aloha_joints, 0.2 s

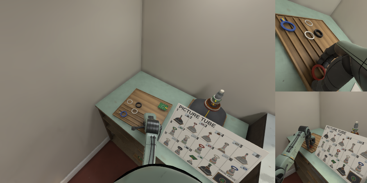R joints -17 -4 120 2 -78 -3, 508 155 27, 0 0 -100, 94 34 1, 49, tips 20 21 149, 31 90 150, 9 89 149, -14 48 79. Torso joints 599. Base. Camera 102 34 819, 62 30 -72, 43 -90 0
[-0.289, -0.074, 2.086, 0.037, -1.362, -0.054, 0.43, 0.020, 0.021, 0.149, 0.031, 0.090, 0.150, 0.009, 0.089, 0.149, -0.014, 0.048, 0.079, 0.599, 0.000, 0.000, 0.000]

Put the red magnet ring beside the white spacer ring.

[-0.288, -0.073, 2.084, 0.039, -1.362, -0.055, 0.38, 0.020, 0.021, 0.149, 0.031, 0.084, 0.150, 0.009, 0.084, 0.150, -0.014, 0.048, 0.079, 0.598, 0.000, 0.000, 0.000]
